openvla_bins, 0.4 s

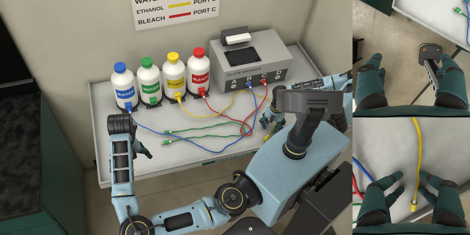R 450 42 1600, 3 61 80, 86 38 -33, 31, tips 19 -24 131, 19 24 131, -19 23 131, -19 -23 131. L -156 156 1159, 4 61 79, 79 -51 35, 112, tips 19 66 131, 19 -66 131, -19 -66 131, -19 66 131. Base. Camera 1325, -4 -61 -79

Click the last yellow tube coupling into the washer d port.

119 136 122 126 118 117 73 128 128 128 128 128 128 128 128 128 128 128 128 128 128 128 128 128 128 255 128 128 128 128 128 128 128 128 128 128 128 128 128 128 128
